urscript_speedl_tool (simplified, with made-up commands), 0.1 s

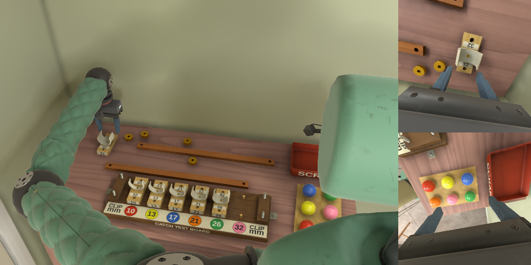R 369 879 795, 0 100 0, 19 0 98, 107. L -337 968 1096, 0 100 0, -98 0 21, 56. Base. Camera 1022, -1 67 74, 100 1 0

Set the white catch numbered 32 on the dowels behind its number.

right: speedl(in_tool([0.000, 0.000, 0.000, 0.00, 0.00, 0.00]), a=5)
right: rq_move(6)
left: speedl(in_tool([-0.003, 0.002, 0.100, 0.00, 0.00, 0.00]), a=5)
left: rq_move(126)
set_base([0.000, 0.000, 0.00])
